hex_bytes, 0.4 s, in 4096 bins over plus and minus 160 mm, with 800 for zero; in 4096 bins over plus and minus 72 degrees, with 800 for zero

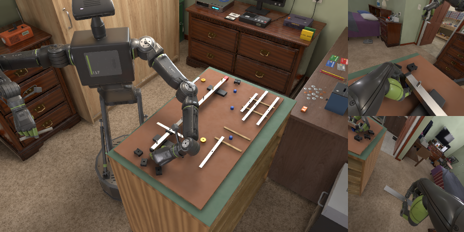R -644 915 830, 0 100 0, 53 0 -85, 3, tips 17 33 106, 18 58 108, 6 45 63, -10 43 55, -22 42 51. L -117 1042 824, -36 69 63, 85 -5 53, 4, tips 15 -34 124, 15 -63 126, 6 -44 67, -10 -41 59, -21 -40 54. Base. Camera 1926, -2 70 72, 100 3 0

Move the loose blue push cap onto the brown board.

800800800800800800FF98008008008008008008008008008008008008008008007BD856774800800800FFF8008008008008008008017F27E57FA7F97F37F97EE7E4800800800
